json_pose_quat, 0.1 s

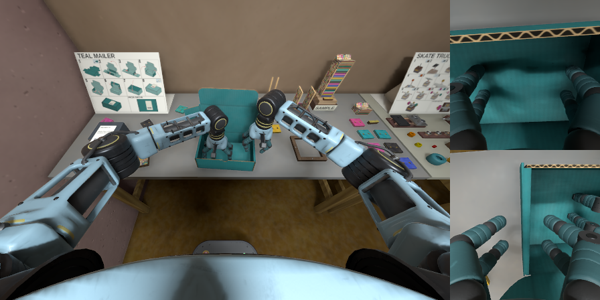R 506 -126 898, 1 7 -100, 7 99 7, 45, tips 18 -30 131, 19 31 131, -19 31 131, -19 -31 131. L 507 31 836, 0 0 -100, 14 99 0, 99, tips 19 58 131, 19 -57 132, -19 -56 131, -19 57 132. Base. Head 0 54. Camera 124 -1 1407, 58 0 -81, 0 -100 0
{"right": {"position": [0.506, -0.126, 0.898], "rotation": [0.002, 0.034, 0.999, 0.036], "gripper": 0.045, "thumb": [0.018, -0.030, 0.131], "index": [0.019, 0.031, 0.131], "middle": [-0.019, 0.031, 0.131], "ring": [-0.019, -0.031, 0.131]}, "left": {"position": [0.507, 0.031, 0.836], "rotation": [0.001, 0.071, 0.997, -0.001], "gripper": 0.099, "thumb": [0.019, 0.058, 0.131], "index": [0.019, -0.057, 0.132], "middle": [-0.019, -0.056, 0.131], "ring": [-0.019, 0.057, 0.132]}, "base": [0.000, 0.000, 0.000], "head": [-0.001, 0.949]}

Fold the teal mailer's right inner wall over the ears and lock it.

{"right": {"position": [0.506, -0.147, 0.919], "rotation": [0.001, 0.034, 0.998, 0.050], "middle": [-0.019, 0.030, 0.131]}, "left": {"position": [0.507, 0.032, 0.828], "rotation": [0.000, 0.071, 0.997, -0.001], "gripper": 0.096, "thumb": [0.019, 0.056, 0.132]}}
